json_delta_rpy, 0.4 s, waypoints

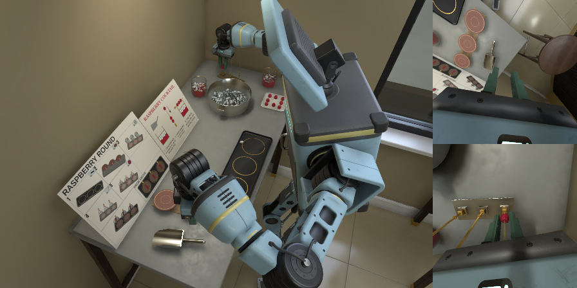R 330 -775 923, 1 2 -100, 91 -41 0, 19. L 415 332 1183, 0 0 -100, -1 100 0, 27. Base. Camera 353 790 1970, 0 -68 -74, -100 -2 1

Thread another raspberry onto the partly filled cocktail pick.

{"right": {"position": {"x": -0.1, "y": 0.0, "z": 8.0}, "rotation": {"roll": 0.0, "pitch": 0.1, "yaw": 0.1}, "grip": 0.31}, "base": {"forward": 0.0, "left": 0.1, "turn_left": 0.0}}
